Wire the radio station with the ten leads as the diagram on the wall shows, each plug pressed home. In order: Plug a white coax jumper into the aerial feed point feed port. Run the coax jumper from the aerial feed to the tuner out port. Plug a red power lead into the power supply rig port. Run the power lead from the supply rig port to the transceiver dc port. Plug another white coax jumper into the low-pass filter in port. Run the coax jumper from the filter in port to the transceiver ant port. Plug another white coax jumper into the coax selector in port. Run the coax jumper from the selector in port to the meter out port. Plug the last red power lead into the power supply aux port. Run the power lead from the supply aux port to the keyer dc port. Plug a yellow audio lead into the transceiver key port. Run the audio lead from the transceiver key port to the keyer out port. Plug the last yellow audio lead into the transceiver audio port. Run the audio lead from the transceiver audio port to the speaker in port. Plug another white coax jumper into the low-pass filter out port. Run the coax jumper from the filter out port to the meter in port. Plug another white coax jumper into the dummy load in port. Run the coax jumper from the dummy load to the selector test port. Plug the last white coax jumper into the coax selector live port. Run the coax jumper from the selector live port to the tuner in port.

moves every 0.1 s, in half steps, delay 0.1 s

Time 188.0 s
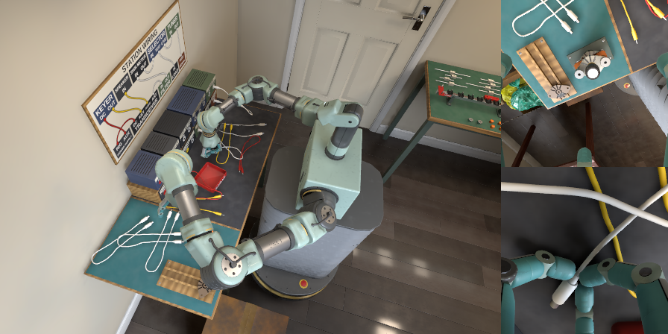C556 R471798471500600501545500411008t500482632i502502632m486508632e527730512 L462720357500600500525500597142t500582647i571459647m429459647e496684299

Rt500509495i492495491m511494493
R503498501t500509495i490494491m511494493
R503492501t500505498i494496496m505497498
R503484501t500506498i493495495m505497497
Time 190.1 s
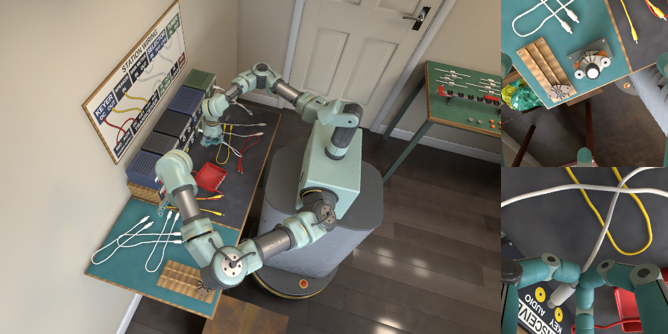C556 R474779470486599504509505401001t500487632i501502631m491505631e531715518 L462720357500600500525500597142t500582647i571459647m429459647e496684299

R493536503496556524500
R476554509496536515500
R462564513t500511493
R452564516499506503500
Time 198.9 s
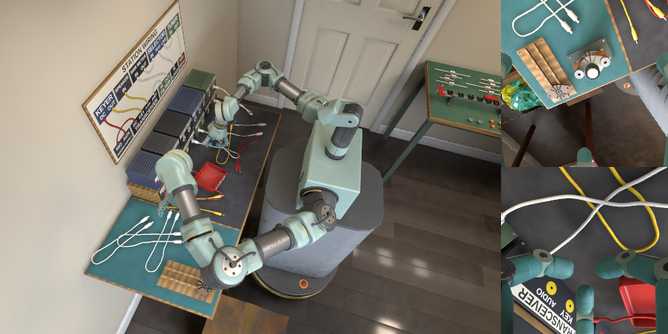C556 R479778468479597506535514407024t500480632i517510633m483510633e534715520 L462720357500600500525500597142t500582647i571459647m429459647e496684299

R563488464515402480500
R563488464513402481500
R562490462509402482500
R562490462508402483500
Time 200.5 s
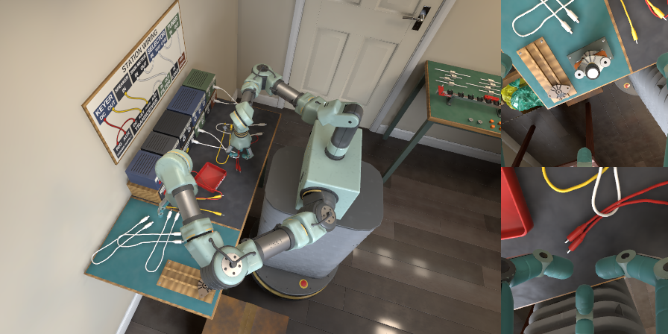C556 R507774451500600500594500535024t500480632i517510633m483510633e530717517 L462720357500600500525500597142t500582647i571459647m429459647e496684299

R501536478500480500500
R502564462500466500500
R500580453500458500500
R502584453500456500500
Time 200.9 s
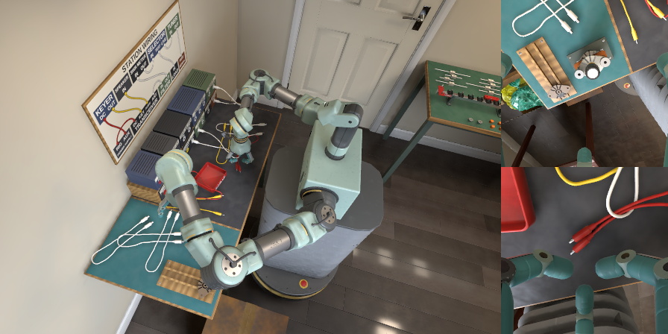C556 R506785444500600500585500553024t500480632i517510633m483510633e527726512 L462720357500600500525500597142t500582647i571459647m429459647e496684299

R501576460500462500500
R503558474498476501500
R505542487498488501500
R510526498
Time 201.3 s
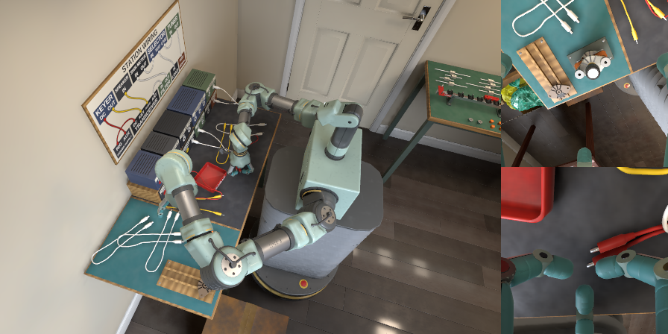C556 R507795440501600500577500564024t500480632i517510633m483510633e525737507 L462720357500600500525500597142t500582647i571459647m429459647e496684299

R516516501
R522508505
R529506504
R534504506i501502502
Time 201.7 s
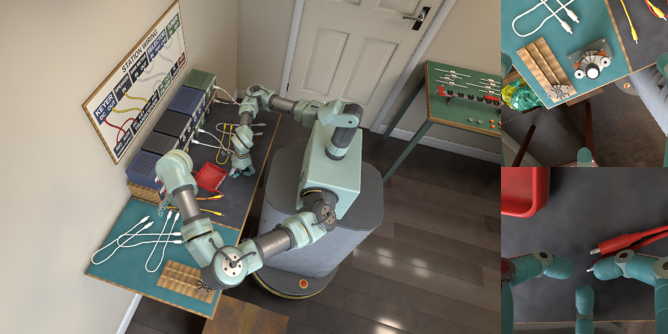C556 R510796440500600500576500565023t500480632i516509630m483510633e526739508 L462720357500600500525500597142t500582647i571459647m429459647e496684299

R534500506i502502503
R528482507e507492510
R518462505500506500500i503502503e499474507
R508446507500524500500i501500500
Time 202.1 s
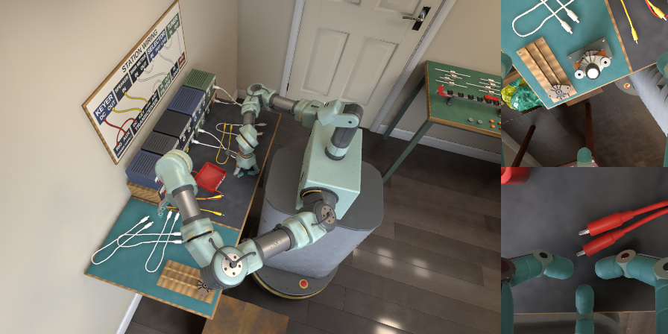C556 R514793441500600500578500563024t500480632i518511633m483510633e527737510 L462720357500600500525500597142t500582647i571459647m429459647e496684299

R501446511500548500500i500500499
R499452516500572500500
R496458520500588500500
R493460523500596500500
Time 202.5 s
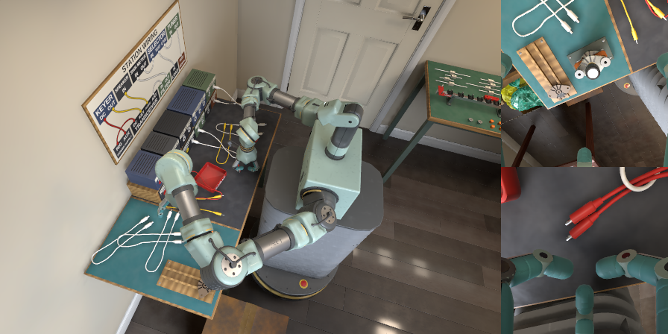C556 R513786443500600500594500533024t500480632i518510632m483510633e527727512 L462720357500600500525500597142t500582647i571459647m429459647e496684299

R493462523500600500500
R492462521500600500500e510446517
R492462521500600500500e511452515
R492462521500600500500
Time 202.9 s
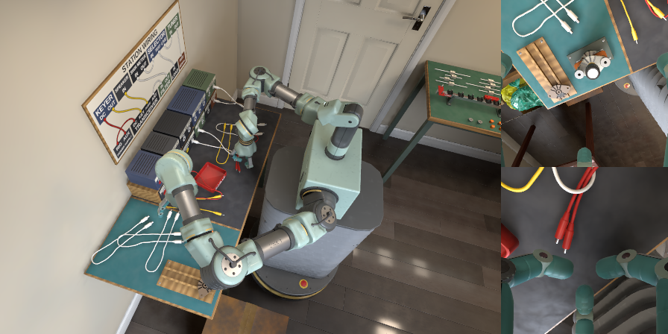C556 R511780447500600500597500475024t500480632i518510632m483510633e529717515 L462721357500600500525500597142t500582647i571459647m429459647e496684299

R492462521500598500500
R496470520500586500500
R496474515500568500500
R500482509500542500500
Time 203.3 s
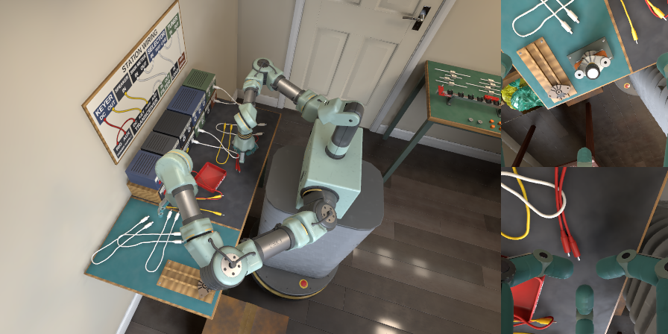C556 R510774450500600500571500430024t500480632i518510632m483510633e531708517 L462720357500600500525500597142t500582647i571459647m429459647e496683299

hold
R503496501500506500500
hold
hold
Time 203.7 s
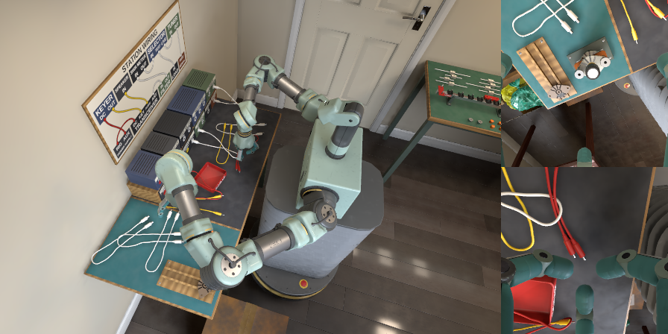C556 R510773451500600500564500423024t500480632i518510632m483510633e531707517 L462720357500600500525500597142t500582647i571459647m429459647e496683299

R499498507500512500500
R495498518500526500500
R489498532500550500500
R486498544500570500500
R483498552500588500500
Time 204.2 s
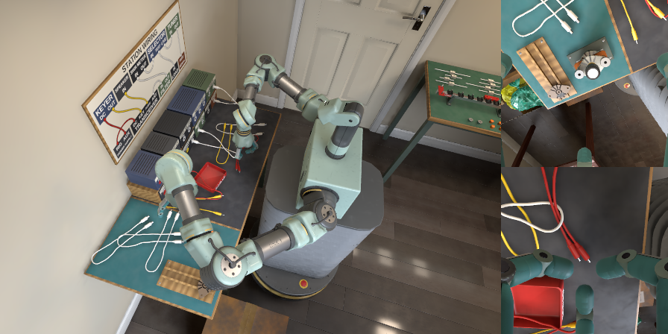C556 R508773455500600500544500410024t500480632i518510632m483510633e534705520 L462720357500600500525500597142t500582647i571459647m429459647e496683299

R481498558500596500500
R479498559500598500500
R479496559500598500500
R479498559500598500500
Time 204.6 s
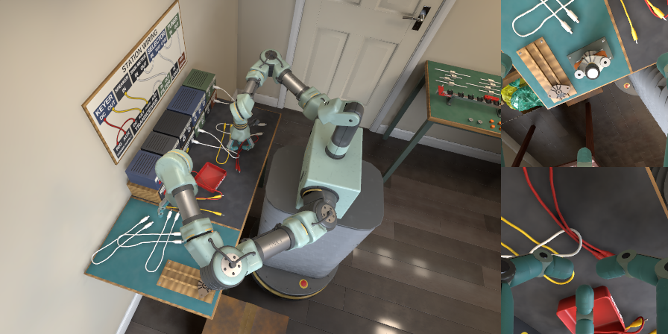C556 R504774465500600500488500401024t500480632i518510632m483510633e541702524 L462720357500600500525500597142t500582647i571459647m429459647e496683299

R480496560500598500500
R480498560500598500500
R479496559500598500500
R479498559502598499500
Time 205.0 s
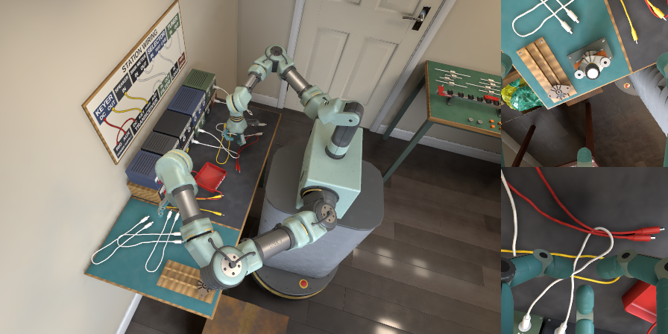C556 R501773475500600499435500424024t500480632i518510632m483510633e546699527 L462720357500600500525500597142t500582647i571459647m429459647e496683299

R479498559502598499500
R479498559502598499500
R479496559501598502500
R479496559501598502500
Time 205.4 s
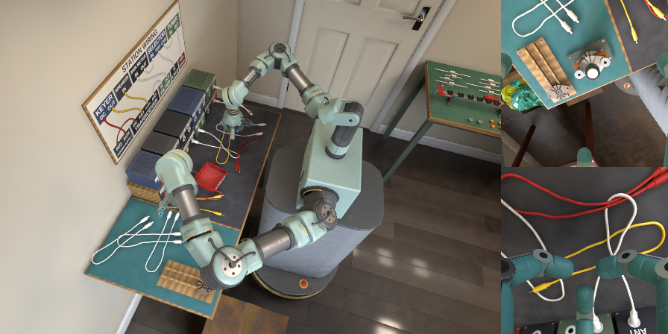C556 R497774484501600500406501466024t500480632i518510632m483510633e549697529 L462720357500600500525500597142t500582647i571459647m429459647e496683299

R480498560501596502500
R479498559500598500500
R479498559500598500500
R479496559500598500500
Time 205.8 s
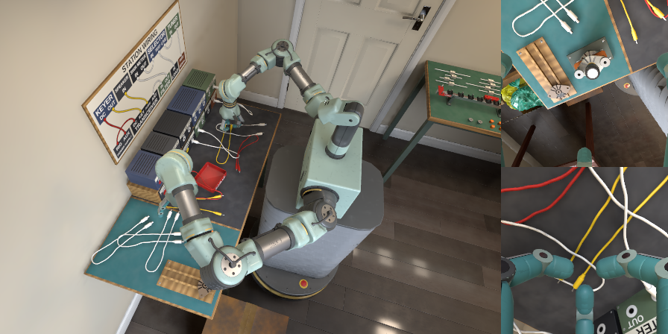C556 R493773496500600499405500530024t500480632i518510632m483510633e552695530 L462720357500600500525500597142t500582647i571459647m429459647e496683299

R481498558500598500500
R481496558501596502500
R481496553503590501500e498508501
R485498543502572499500e496514502
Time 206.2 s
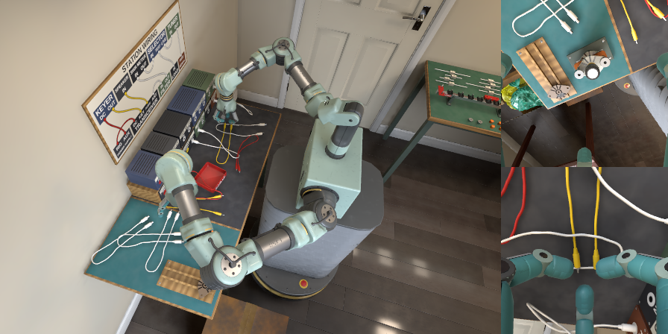C556 R489773506500600500436500577024t500480632i518510632m483510633e552693530 L462720357500600500525500597142t500582647i571459647m429459647e496683299

R490498531500552500500
R495498518500530500500
hold
hold
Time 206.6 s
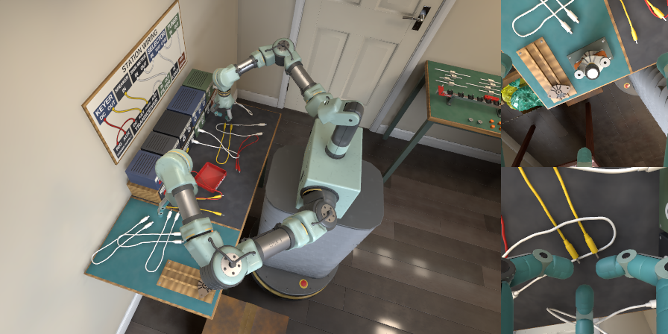C556 R487774510500600499456501590024t500480632i518510632m483510633e552695530 L462720357500600500525500597142t500582647i571459647m429459647e496683299

hold
R502508499
R504524498
R504550498502500499500
